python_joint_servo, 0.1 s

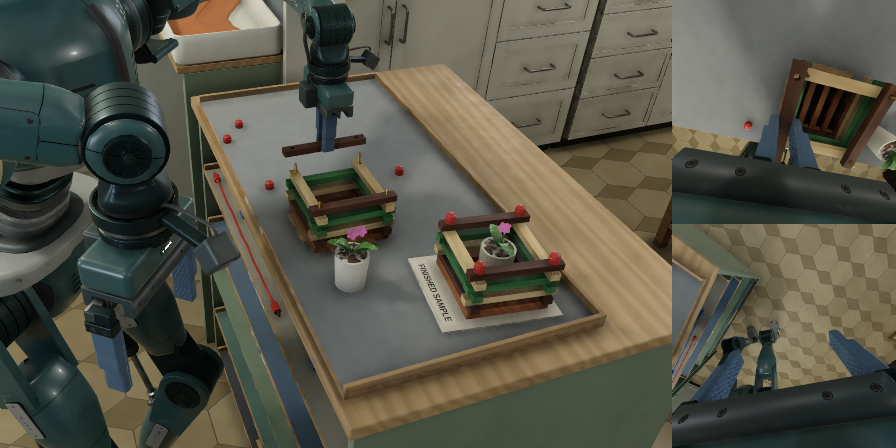R joints -14 129 20 118 -55 75 -145, 367 -311 290, 0 0 -100, 0 -100 0, 110. L joints 64 79 -68 131 -96 91 -89, 326 311 136, 0 1 -100, 65 -76 -1, 15. Torso joints 436. Base. Camera 651 -709 781, -22 76 -61, 95 31 5
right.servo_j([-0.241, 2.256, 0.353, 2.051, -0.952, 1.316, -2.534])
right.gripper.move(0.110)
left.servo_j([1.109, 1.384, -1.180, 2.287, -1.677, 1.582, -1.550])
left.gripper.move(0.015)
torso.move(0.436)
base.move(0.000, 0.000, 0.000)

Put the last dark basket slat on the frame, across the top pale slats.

left.servo_j([1.107, 1.374, -1.182, 2.283, -1.683, 1.580, -1.560])
left.gripper.move(0.000)
